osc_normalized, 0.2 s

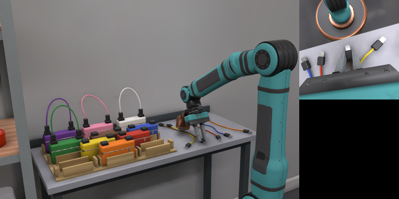R 435 -112 19, -43 16 -89, 36 93 0, 19. Base. Camera -441 1145 645, 67 -69 -27, -72 -69 -3

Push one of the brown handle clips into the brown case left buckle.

[0.034, -0.008, 0.132, 0.006, -0.045, 0.042, 1.00, 0.000, 0.000, 0.000]
